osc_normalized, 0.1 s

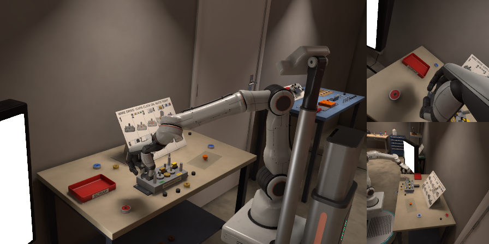R 497 342 115, 2 -1 -100, 100 -5 2, 9, tips 24 45 154, 25 88 157, 9 62 105, -14 57 94, -31 56 85. Base. Camera -326 1218 794, 55 -77 -34, -80 -60 6

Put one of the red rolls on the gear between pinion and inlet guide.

[-0.019, 0.123, -0.070, 0.011, 0.004, 0.017, 0.87, 0.000, 0.000, 0.000, 0.000, 0.000, 0.000, 0.000, 0.000, 0.000, 0.000, 0.000, 0.000, 0.000, 0.000, 0.000, 0.000, 0.000, 0.000]
